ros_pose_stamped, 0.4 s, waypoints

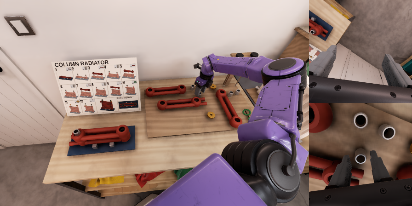R 462 -595 52, 0 0 -100, 5 -100 0, 40. L 469 372 460, 0 0 -100, 0 100 0, 94. Base. Head -33 52. Camera 113 -41 695, 52 -34 -78, -54 -84 0
right_pose: {position: {x: 0.4621, y: -0.5947, z: 0.0525}, orientation: {x: 1.000, y: 0.026, z: 0.002, w: 0.000}}
right_gripper: {position: 0.0398}
left_pose: {position: {x: 0.4685, y: 0.3722, z: 0.4604}, orientation: {x: 0.000, y: 1.000, z: 0.000, w: 0.000}}
left_gripper: {position: 0.0940}
base: {forward: 0.0000, left: 0.0000, turn_left: 0.000}
head: {pan: -0.574, tilt: 0.902}

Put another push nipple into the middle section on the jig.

right_pose: {position: {x: 0.4625, y: -0.5948, z: 0.0398}, orientation: {x: 1.000, y: 0.026, z: 0.002, w: 0.000}}
left_pose: {position: {x: 0.4688, y: 0.3720, z: 0.4603}, orientation: {x: 0.000, y: 1.000, z: 0.000, w: 0.000}}
base: {forward: 0.0001, left: 0.0000, turn_left: 0.000}
head: {pan: -0.572, tilt: 0.901}
